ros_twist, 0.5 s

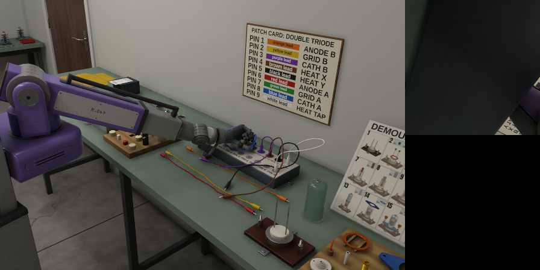R 689 -412 52, 25 -93 -26, 97 25 4, 6, tips 16 29 105, 18 66 105, 7 32 75, -8 29 69, -18 31 60. Base. Camera -434 -1044 708, 70 56 -43, 63 -78 1

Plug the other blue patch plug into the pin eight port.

twist: {linear: {x: -0.011, y: 0.021, z: 0.037}, angular: {x: 0.02, y: 0.04, z: 0.01}}
gripper: {position: 0.007}
thumb: {thumb_x: 0.000, thumb_y: 0.004, thumb_z: -0.003}
index: {index_x: 0.001, index_y: -0.002, index_z: 0.000}
middle: {middle_x: -0.002, middle_y: 0.005, middle_z: 0.012}
ring: {ring_x: 0.000, ring_y: 0.003, ring_z: 0.009}
little: {little_x: -0.001, little_y: 0.002, little_z: 0.005}
cmd_vel: {linear: {x: 0.000, y: 0.000}, angular: {z: 0.000}}
